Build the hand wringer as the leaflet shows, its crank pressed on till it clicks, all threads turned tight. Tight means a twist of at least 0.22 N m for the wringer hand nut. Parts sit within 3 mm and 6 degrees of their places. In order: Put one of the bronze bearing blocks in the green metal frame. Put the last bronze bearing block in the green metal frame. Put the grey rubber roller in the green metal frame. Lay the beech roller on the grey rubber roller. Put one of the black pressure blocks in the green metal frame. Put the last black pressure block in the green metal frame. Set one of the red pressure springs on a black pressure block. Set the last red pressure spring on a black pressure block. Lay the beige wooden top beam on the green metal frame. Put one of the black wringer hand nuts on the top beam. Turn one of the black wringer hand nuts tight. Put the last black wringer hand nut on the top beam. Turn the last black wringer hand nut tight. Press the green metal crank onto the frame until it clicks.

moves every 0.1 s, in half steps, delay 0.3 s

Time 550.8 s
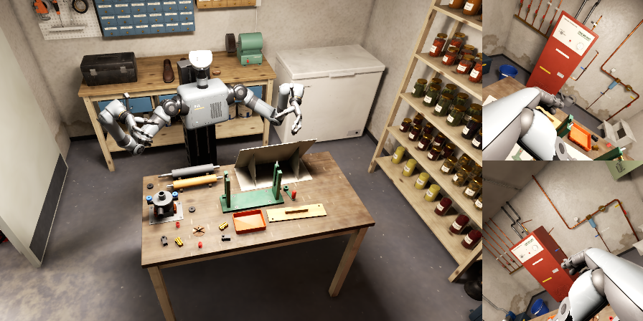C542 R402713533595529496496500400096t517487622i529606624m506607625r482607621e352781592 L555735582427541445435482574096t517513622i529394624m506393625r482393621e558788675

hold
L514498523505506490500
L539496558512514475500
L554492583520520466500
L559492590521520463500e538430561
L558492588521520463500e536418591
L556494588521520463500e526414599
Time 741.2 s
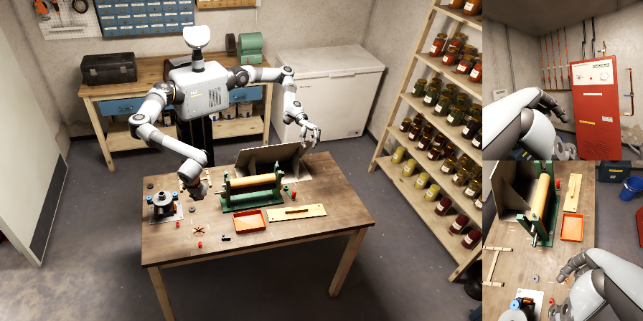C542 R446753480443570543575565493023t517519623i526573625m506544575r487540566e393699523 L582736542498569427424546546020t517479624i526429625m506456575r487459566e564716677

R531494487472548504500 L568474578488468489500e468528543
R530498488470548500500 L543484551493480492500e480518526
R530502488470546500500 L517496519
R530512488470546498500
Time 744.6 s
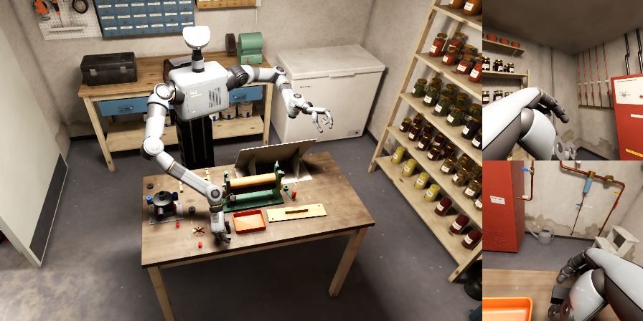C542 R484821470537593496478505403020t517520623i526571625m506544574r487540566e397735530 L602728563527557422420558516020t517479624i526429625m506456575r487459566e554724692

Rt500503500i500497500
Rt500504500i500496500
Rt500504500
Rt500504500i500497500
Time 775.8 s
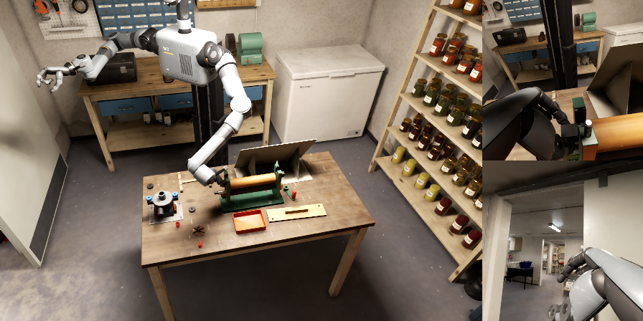C542 R272687581474557423420442484023t517519624i526573625m506544575r487540566e318682709 L474781521544589514543493410007t518472623i524442625m506455564r486457556e499696556

Lt500502500i500499500
Lt500502500i500498500
Lt500503500i500498500
Lt500506500i501493500m500500502r500501502
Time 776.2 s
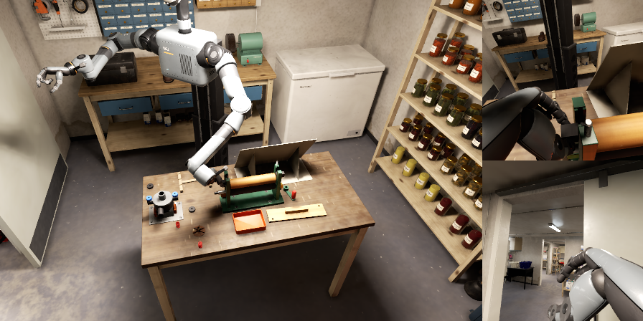C542 R272687581474557423420442484023t517519624i526573625m506544575r487540566e318682709 L474781521544589514543493410008t517473623i525441624m506455564r486457556e499696556

Lt500506500i501490500m500501505r500501505
Lt500503500m500500506r500503506
Lm500500506r500502506
L497496499m500500506r500501505
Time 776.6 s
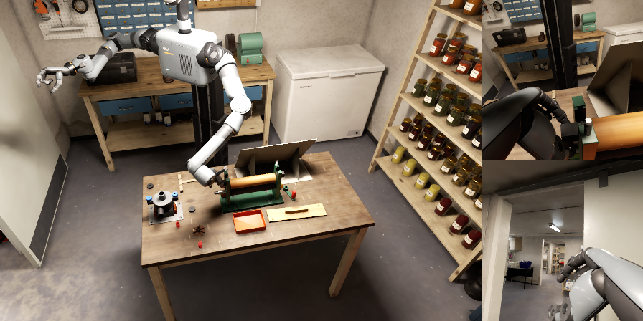C542 R272687581474558423420442484023t517519624i526573625m506544575r487540566e318682709 L474781520544589514543493410015t517477623i525436625m506455565r487458557e499697556

L490474497t500499500r500500504
L483452493m500500503
L478440493
L479444495m500500501r500500501
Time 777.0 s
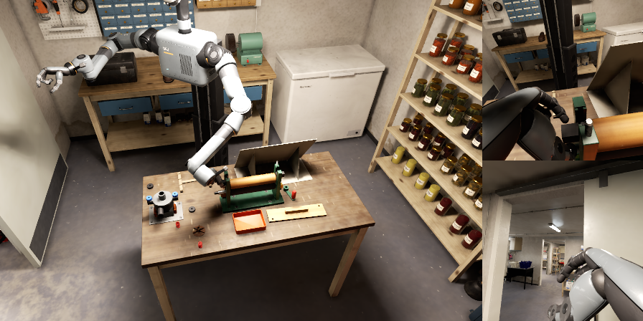C542 R272687581474558423420442484023t517519624i526573625m506544575r487540566e318682709 L474780520544589514543493410020t517479623i526429625m506456573r487460565e499696556

L488464496
hold
hold
hold
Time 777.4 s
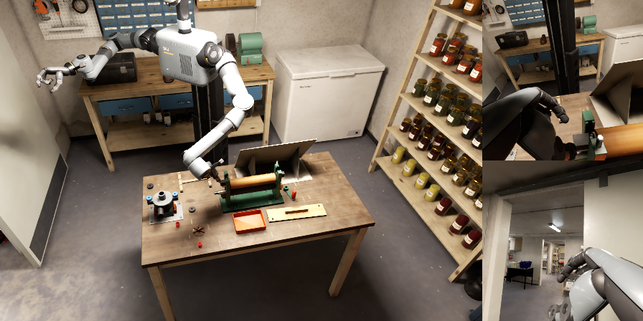C542 R272687581474557423420442484023t517519624i526573625m506544575r487540566e318682709 L469769519544589514543493410019t517479623i526429625m506456575r487460566e502692555

hold
hold
L490508495488482491500t499501500i500499500e498496494
L480516486479462482500
L477520483474454480500
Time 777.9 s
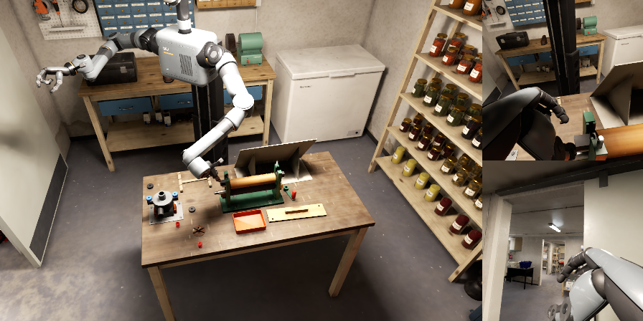C542 R272687581474558423420442484023t517519624i526573625m506544575r487540566e318682709 L469768519544589514543493410019t517479623i526429625m506456575r487460567e502692554

L477522483474454480500i500499500
L477520483474456480500
L475520483472456480500
L475520483472454480500
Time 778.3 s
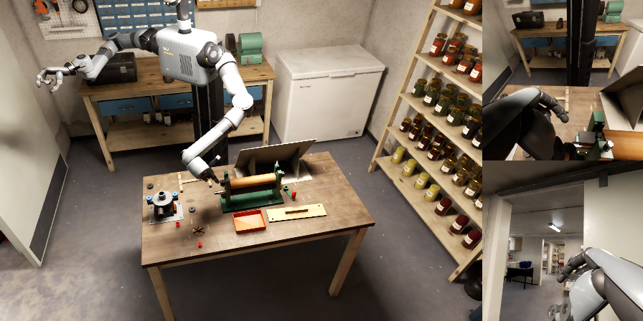C542 R272687581474558423420442484023t517519624i526573625m506544575r487540566e318682709 L466771516550585514560478423020t517479623i526429625m506456575r487460567e501692554

L477520483474452481500
L478520480473452484500
L478520480474452486500
L478520480475452488500
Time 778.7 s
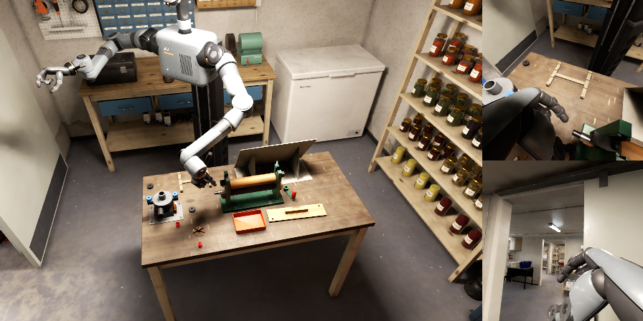C542 R272687581474558423420442484023t517519624i526573625m506544575r487540566e318682709 L461775513558580516576454453021t516479623i526428625m506456575r487460567e501693555

L478522480475452490500
L476522481475450494500
L476520481473450497500e506504504
L478520480474450498500
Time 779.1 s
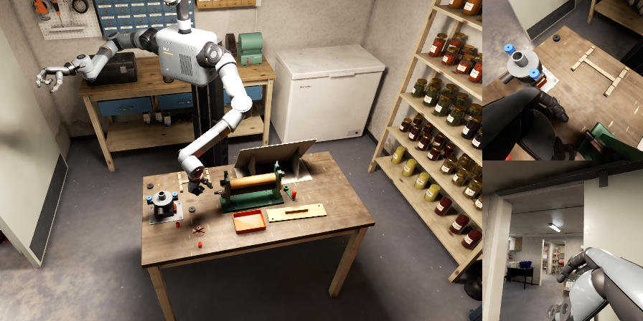C542 R272687581474558423420442484023t517519624i526573625m506544575r487540566e318682709 L456779508560577523580440492021t516479623i526428625m506456575r487460567e500695555

L480520479475450502500
L478520480474450505500
L478520480473450507500
L478522480476450510500
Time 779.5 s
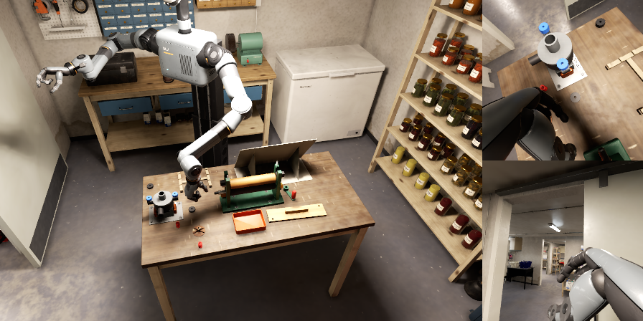C542 R272687581474558423420442484023t517519624i526573625m506544575r487540566e318682709 L451784504553579530573439532021t516479623i526428625m506456575r487460567e500696556

L478522480477450514500
L478522480478450516500
L478522480479450518500
L478526480480452522500
